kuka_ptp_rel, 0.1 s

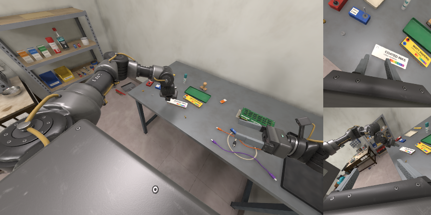R joints 39 47 -33 122 -49 17 -92, 449 -104 304, 7 98 -21, 91 -14 -38, 110. L joints 82 35 -101 93 -66 -40 -16, 637 298 101, 51 19 -84, 35 -94 0, 45. Torso joints 786. Camera 115 41 678, 54 34 -77, 53 -85 0

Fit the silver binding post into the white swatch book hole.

END
